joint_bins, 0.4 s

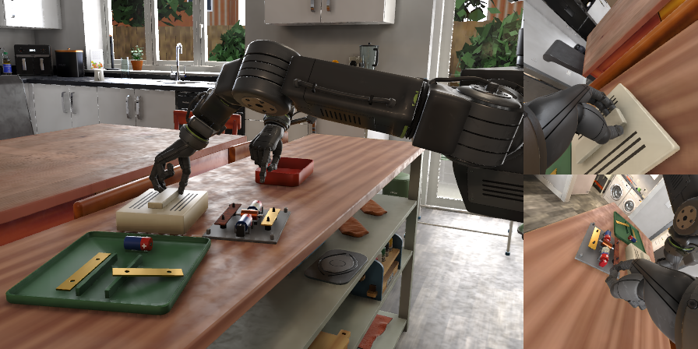R joints 88 11 -87 53 119 -72 -62, 590 27 65, 0 0 -100, -16 99 0, 0, tips 28 65 79, 24 92 102, 4 34 53, -8 31 49, -19 32 46. L joints 105 26 -123 66 75 -62 76, 692 238 53, -3 5 -100, -87 -49 0, 25, tips 14 -22 104, 20 -60 105, 4 -60 105, -9 -36 47, -18 -35 42. Torso joints 611. Camera -144 932 346, 62 -75 -23, -76 -64 1

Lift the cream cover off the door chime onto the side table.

128 128 128 128 128 128 128 0 128 128 128 128 128 128 128 128 128 128 128 128 128 128 128 128 128 128 128 128 128 128 84 124 160 146 130 109 134 128 111 136 128 128 128 128 128 128 128
